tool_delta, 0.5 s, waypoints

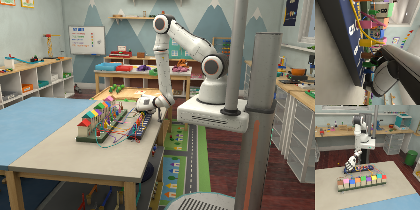R -73 540 1675, 2 58 81, -98 -15 13, 1, tips 20 51 153, 26 82 156, 9 64 89, -14 61 80, -31 59 73. Base. Camera 1338, 0 28 96, 100 -2 0

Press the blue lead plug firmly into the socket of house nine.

R432523462512498508512t504491501i498509500m500498514r500495509l501496509 B500500500
